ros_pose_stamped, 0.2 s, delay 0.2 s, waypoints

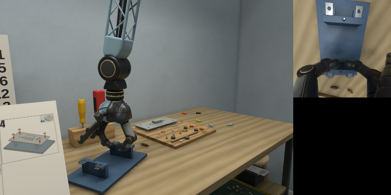R 702 -38 54, 5 0 -100, 100 -2 5, 12, tips 0 -18 157, 30 125 156, 0 16 160, -30 125 156. Camera 296 537 349, 43 -89 -17, -90 -43 -2
pose: {position: {x: 0.7020, y: -0.0379, z: 0.0535}, orientation: {x: 0.712, y: 0.701, z: 0.019, w: 0.017}}
gripper: {position: 0.0115}
thumb: {thumb_x: 0.0000, thumb_y: -0.0184, thumb_z: 0.1574}
index: {index_x: 0.0303, index_y: 0.1251, index_z: 0.1564}
middle: {middle_x: 0.0000, middle_y: 0.0164, middle_z: 0.1603}
ring: {ring_x: -0.0303, ring_y: 0.1251, ring_z: 0.1564}

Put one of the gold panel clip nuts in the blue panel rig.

pose: {position: {x: 0.7009, y: -0.0396, z: 0.0404}, orientation: {x: 0.711, y: 0.702, z: 0.022, w: 0.019}}
gripper: {position: 0.0113}
thumb: {thumb_x: 0.0000, thumb_y: -0.0183, thumb_z: 0.1575}
index: {index_x: 0.0303, index_y: 0.1256, index_z: 0.1567}
middle: {middle_x: 0.0000, middle_y: 0.0164, middle_z: 0.1599}
ring: {ring_x: -0.0303, ring_y: 0.1256, ring_z: 0.1567}
